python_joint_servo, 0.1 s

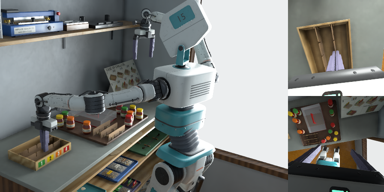R joints 147 8 -122 66 -32 100 -134, 436 -63 1278, 0 0 -100, 0 -100 0, 128. L joints 64 88 -75 74 92 -79 -86, 358 643 892, 0 0 -100, -95 -31 0, 2. Torso joints 390. Base. Camera -920 1262 1679, 67 -67 -33, -69 -72 8
right.servo_j([2.571, 0.141, -2.127, 1.155, -0.557, 1.739, -2.334])
right.gripper.move(0.128)
left.servo_j([1.120, 1.539, -1.314, 1.294, 1.608, -1.383, -1.502])
left.gripper.move(0.002)
torso.move(0.390)
base.move(0.000, 0.000, 0.000)

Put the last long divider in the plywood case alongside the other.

left.servo_j([1.118, 1.539, -1.315, 1.295, 1.609, -1.379, -1.502])
left.gripper.move(0.016)
